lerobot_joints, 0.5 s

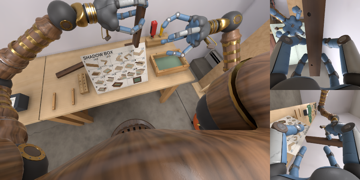R joints 92 47 -65 125 133 -85 1, 455 -275 410, 6 99 -16, 75 6 65, 97, tips 0 -58 179, 58 0 178, 0 59 179, -59 0 178. L joints 41 73 -74 130 75 -31 -37, 554 -159 504, 17 -98 -13, 71 22 -67, 65, tips 0 41 178, 44 -2 178, 3 -43 178, -40 2 177. Torso joints 321. Base. Camera 94 -18 743, 41 -11 -91, -26 -97 0
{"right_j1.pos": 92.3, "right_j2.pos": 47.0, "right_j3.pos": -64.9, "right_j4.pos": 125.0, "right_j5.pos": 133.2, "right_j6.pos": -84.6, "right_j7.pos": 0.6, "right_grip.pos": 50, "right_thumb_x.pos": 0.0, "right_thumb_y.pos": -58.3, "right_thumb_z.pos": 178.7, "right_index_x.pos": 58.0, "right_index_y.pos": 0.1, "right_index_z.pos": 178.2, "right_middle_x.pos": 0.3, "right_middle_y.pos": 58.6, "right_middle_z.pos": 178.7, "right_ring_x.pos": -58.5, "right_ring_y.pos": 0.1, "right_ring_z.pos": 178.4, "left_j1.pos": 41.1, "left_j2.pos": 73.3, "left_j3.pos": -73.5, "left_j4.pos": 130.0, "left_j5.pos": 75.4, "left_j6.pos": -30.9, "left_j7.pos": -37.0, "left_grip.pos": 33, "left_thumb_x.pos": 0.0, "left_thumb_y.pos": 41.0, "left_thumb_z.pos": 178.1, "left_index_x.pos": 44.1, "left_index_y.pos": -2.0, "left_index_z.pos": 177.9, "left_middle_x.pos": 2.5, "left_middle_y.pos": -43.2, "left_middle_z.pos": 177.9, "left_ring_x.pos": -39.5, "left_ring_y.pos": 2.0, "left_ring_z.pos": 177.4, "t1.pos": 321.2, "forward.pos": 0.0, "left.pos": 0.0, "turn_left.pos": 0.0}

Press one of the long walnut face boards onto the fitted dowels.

{"right_j1.pos": 89.1, "right_j2.pos": 40.4, "right_j3.pos": -66.0, "right_j4.pos": 126.9, "right_j5.pos": 134.2, "right_j6.pos": -81.3, "right_j7.pos": -2.4, "right_grip.pos": 50, "right_thumb_x.pos": 0.0, "right_thumb_y.pos": -58.1, "right_thumb_z.pos": 178.6, "right_index_x.pos": 57.8, "right_index_y.pos": 0.1, "right_index_z.pos": 178.1, "right_middle_x.pos": 0.3, "right_middle_y.pos": 58.3, "right_middle_z.pos": 178.6, "right_ring_x.pos": -57.9, "right_ring_y.pos": 0.1, "right_ring_z.pos": 178.3, "left_j1.pos": 50.0, "left_j2.pos": 63.5, "left_j3.pos": -82.3, "left_j4.pos": 138.3, "left_j5.pos": 89.9, "left_j6.pos": -25.7, "left_j7.pos": -57.1, "left_grip.pos": 25, "left_thumb_x.pos": 0.5, "left_thumb_y.pos": 28.5, "left_thumb_z.pos": 173.4, "left_index_x.pos": 28.1, "left_index_y.pos": 9.9, "left_index_z.pos": 171.9, "left_middle_x.pos": -9.3, "left_middle_y.pos": -27.2, "left_middle_z.pos": 171.8, "left_ring_x.pos": -26.4, "left_ring_y.pos": -9.0, "left_ring_z.pos": 172.3, "t1.pos": 321.8, "forward.pos": 0.0, "left.pos": 0.0, "turn_left.pos": 0.0}
